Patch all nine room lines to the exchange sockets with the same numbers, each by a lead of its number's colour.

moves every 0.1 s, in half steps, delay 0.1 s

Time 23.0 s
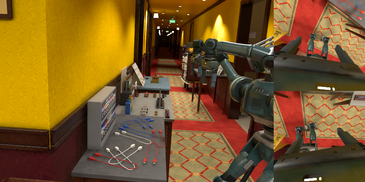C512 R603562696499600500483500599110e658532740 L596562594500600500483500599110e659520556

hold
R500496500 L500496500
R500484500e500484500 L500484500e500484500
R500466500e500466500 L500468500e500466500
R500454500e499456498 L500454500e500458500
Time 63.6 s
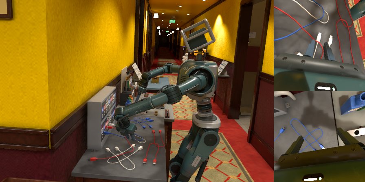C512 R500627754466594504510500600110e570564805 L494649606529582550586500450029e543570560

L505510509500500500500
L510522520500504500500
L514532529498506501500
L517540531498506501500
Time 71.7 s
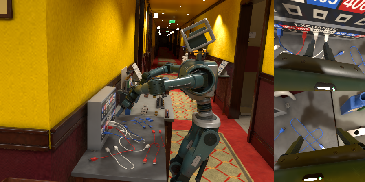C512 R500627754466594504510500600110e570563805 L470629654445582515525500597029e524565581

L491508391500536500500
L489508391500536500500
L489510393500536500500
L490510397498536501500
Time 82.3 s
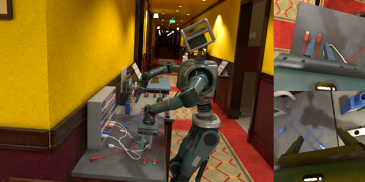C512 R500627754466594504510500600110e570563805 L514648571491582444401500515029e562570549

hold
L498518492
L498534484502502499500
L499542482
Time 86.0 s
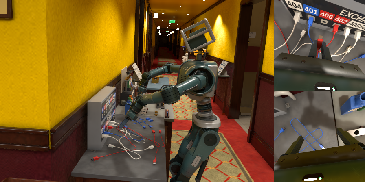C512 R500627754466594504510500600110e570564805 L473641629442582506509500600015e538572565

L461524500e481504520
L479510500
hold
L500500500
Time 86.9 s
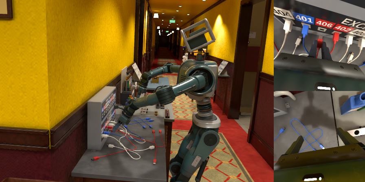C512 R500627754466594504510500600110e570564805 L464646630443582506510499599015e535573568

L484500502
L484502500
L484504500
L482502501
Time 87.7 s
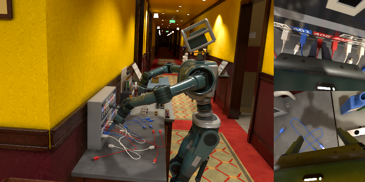C512 R500626754466594504510500600110e570564805 L457646630444583506510500599015e532573572

L473500501
hold
hold
hold
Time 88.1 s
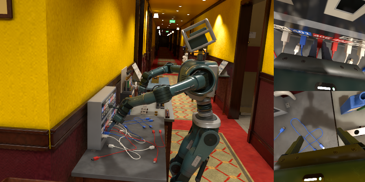C512 R500626754465594504510500600110e570564805 L457646630444583506510500599015e531573573

hold
hold
L488500501
L500500500
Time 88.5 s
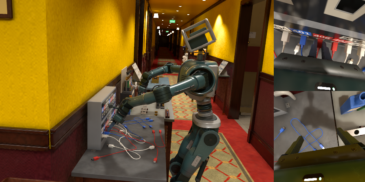C512 R500626754466594504510500600110e570564805 L457646630444583506510500599015e531573573

L502500501e503496495
hold
hold
hold
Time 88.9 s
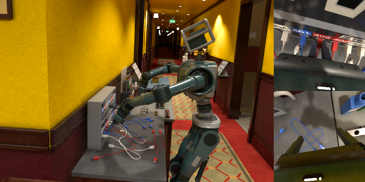C512 R500627754466594504510500600110e570564805 L458646630442582506510500599015e532573572

L502498501502500499514
hold
hold
hold
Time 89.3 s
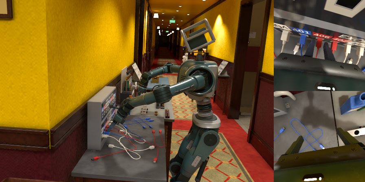C512 R500627754466594504510500600110e570564805 L458646631443582506510499599029e532573572

L501496498
L516474498
L532446495
L545432481498502501500
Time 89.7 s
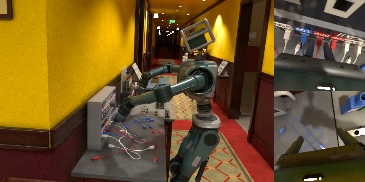C512 R500627754466594504510500600110e570564805 L460641630443582506510499599029e533571570

L550436463498504501500
L538466435500508500500
L522506413500512500500
L512546416499514498500e554494462
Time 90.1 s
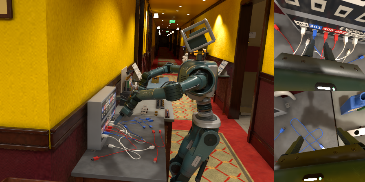C512 R500627754466594504510500600110e570564805 L469631619442581509515500599029e544566559

L507570434499514498500
L503572464500512500500
L503564489500508500500
L500536500500504500500
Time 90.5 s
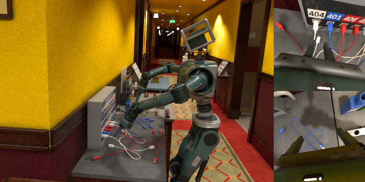C512 R500627754466594504510500600110e570564805 L470645608444582514524500597029e552567554

L500512500
hold
hold
hold
L489514507500502500500
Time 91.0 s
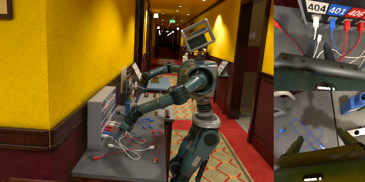C512 R500627754466594504510500600110e570564805 L471649608444582515525500597029e551569554

L481528514501504502500
L473538514501506504500
L472544510502506506500
L482540503
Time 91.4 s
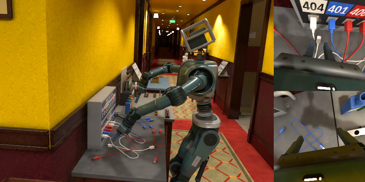C512 R500627754466594504510500600110e570564805 L467654610443581516528500596029e547572557

L491534496
L495524495
L498520499
L500514500499500498471
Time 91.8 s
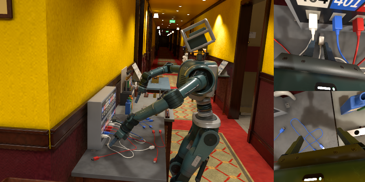C512 R500627754466594504510500600110e570564805 L464661610442580518529500596029e545576560

hold
hold
hold
L499502498500500500500
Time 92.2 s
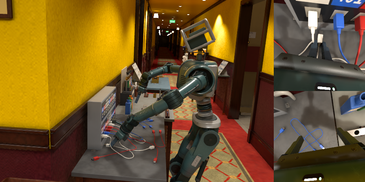C512 R500627754466594504510500600110e570564805 L464662610442580518529500596015e544576560

hold
hold
L499502498500500500510
hold
hold
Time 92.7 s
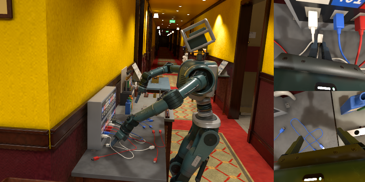C512 R500627754466594504510500600110e570564805 L464662610442580518529500596017e544576560

hold
L491500505
L474500509
L471500508
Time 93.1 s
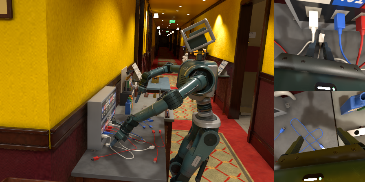C512 R500627754466594504510500600110e570564805 L463662610442580518529500596025e544577561

L485498504
hold
hold
L501502502500500500475
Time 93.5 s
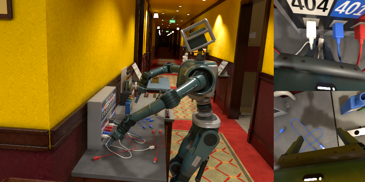C512 R500627754466594504510500600110e570564805 L459662611442580518529500596025e541577563

hold
L500500500
hold
hold
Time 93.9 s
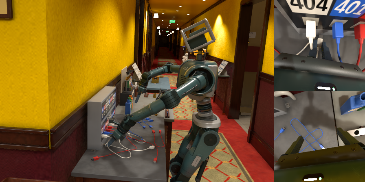C512 R500627754466594504510500600110e570564805 L460662611442580518529500596015e541577563

hold
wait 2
L517500495
L535494490
L548476485e535480468
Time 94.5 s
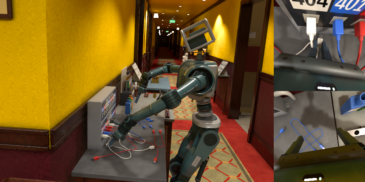C512 R500627754466594504510500600110e570564805 L463662610442580518529500596015e544576561

L552456484
L538430487499498498500
L520406497499496498500
L511400509499494498500
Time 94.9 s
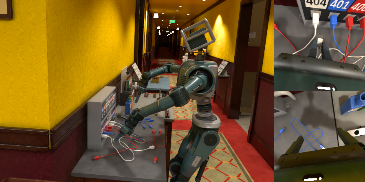C512 R500627754466594504510500600110e570564805 L471650607442580517528500596015e551571554

L509404525500490500500
L511416547500488500500
L514426567499490498500e471480514
L517436578499490498500
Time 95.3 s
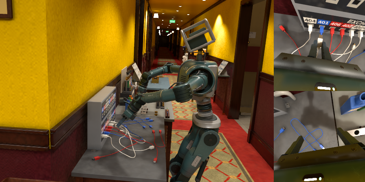C512 R500627754466594504510500600110e570564805 L474630615442580513521500598015e554565552

L519444582500490500500
L512450582500490500500
L502454576500492500500
L481468565500494500500
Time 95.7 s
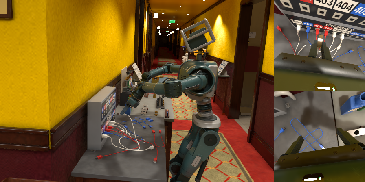C512 R500627754466594504510500600110e570564805 L477617633441580508514500599015e543562559

L462482550502494499500e449488549
L458494528
L463502510500500500500
L480504503
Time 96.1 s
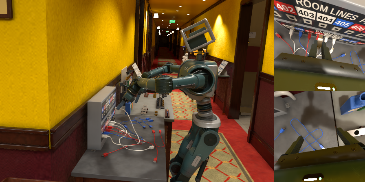C512 R500627754466594504510500600110e570563805 L470614642441581506510500599015e533560569

L494502500
hold
hold
L488498501
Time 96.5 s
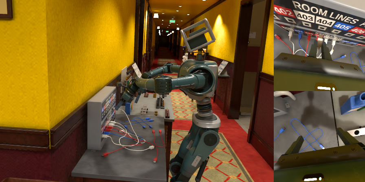C512 R500627754466594504510500600110e570564805 L468614642441581506511500599015e532560570

L478498502
L478498504
L482500503
L484502500
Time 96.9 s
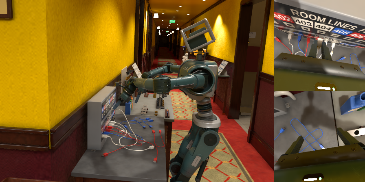C512 R500627754466594504510500600110e570564805 L464614642441581506511500599015e531560572

L485502500
L482502501
L480500503
L472500504
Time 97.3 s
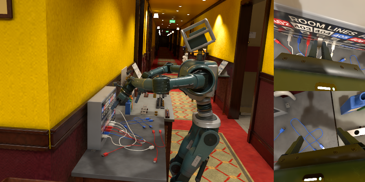C512 R500627754466594504510500600110e570563805 L461614642441581506511500599015e529561573

L468500503
L468502503
hold
hold
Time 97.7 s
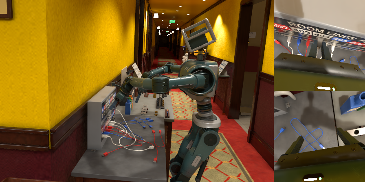C512 R500626754465594504510500600110e570564805 L459614643443582506510500599015e528561575

L490500501
L500500500
L502498501
L502498501
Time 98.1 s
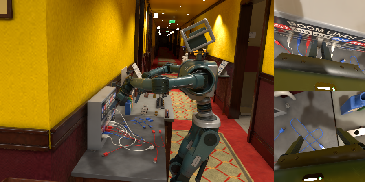C512 R500627754466594504510500600110e570564805 L459614643442581506510500599015e529561574

hold
hold
L502498501500500500514
Le498490501
hold
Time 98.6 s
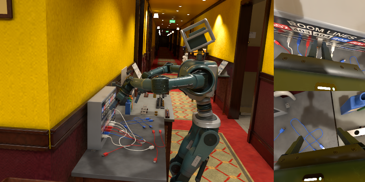C512 R500627754466594504510500600110e570563805 L459614643441581506510500599020e529561574

hold
L510486497
L526458497
L539442483502494501500
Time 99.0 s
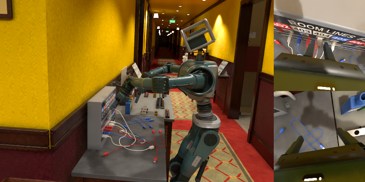C512 R500627754466594504510500600110e570564805 L461613643441581506510500599029e529559574

L544450457502482501500
L532480429504468499500
L510524410506460498500
L497552399508454498500e534520466
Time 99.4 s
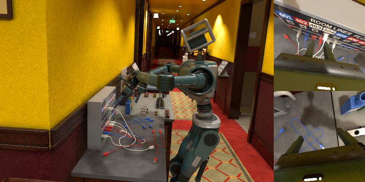C512 R500627754466594504510500600110e570564805 L469604631441580498493497600029e537558564

L492562396508452500500e532518473
L491564401506454500500e527522478
L492566403504456501500e524522481
L490566405505456503500e519522486
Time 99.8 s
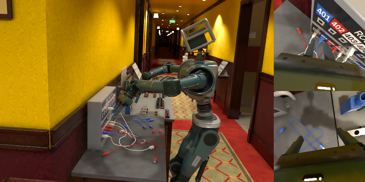C512 R500627754466594504510500600110e570563805 L467616611444581484462492592029e542561560

L491568407507458502500e516520489
L494574417505462503500
L495586429503466503500
L496588449503476503500
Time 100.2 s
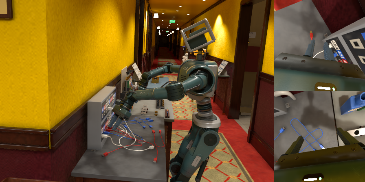C512 R500627754466594504510500600110e570564805 L465631591450581470435488575029e546566558

L497576476
L500552494500498500500
L501522502
L501504502
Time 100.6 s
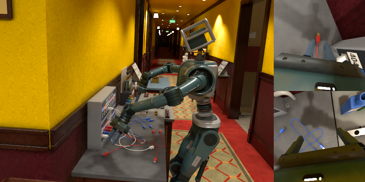C512 R500627754466594504510500600110e570564805 L465648584453581466427486567029e544572560

hold
hold
L493514496500498500500
L485530490e487506512
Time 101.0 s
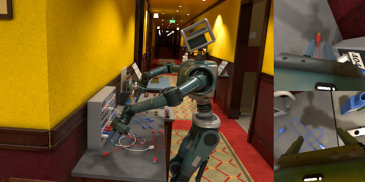C512 R500627754466594504510500600110e570564805 L464649584453581466427486567029e544573560

L482540488500498500500
L484542488500496500500
L487538489
L487530491
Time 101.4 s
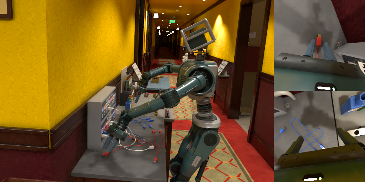C512 R500627754466594504510500600110e570564805 L461658581454581465426486565029e541576563

L492524494
L495516495
L498508499
hold
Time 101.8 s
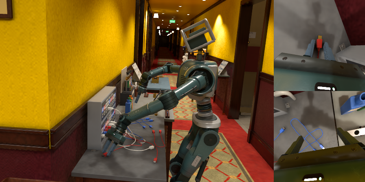C512 R500627754466594504510500600110e570564805 L459662580454581465426486565029e539579565

L500502500502500499471
hold
hold
hold
